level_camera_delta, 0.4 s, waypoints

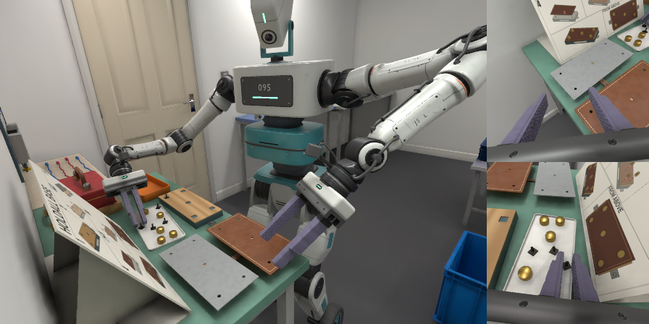R -352 432 706, 43 65 -63, -83 0 -56, 16. L 36 352 447, -73 67 -16, -21 0 98, 76. Base. Camera 1281, -2 34 94, 100 7 0

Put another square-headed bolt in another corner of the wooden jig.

R499502501500500500484 L500500500 B500500500
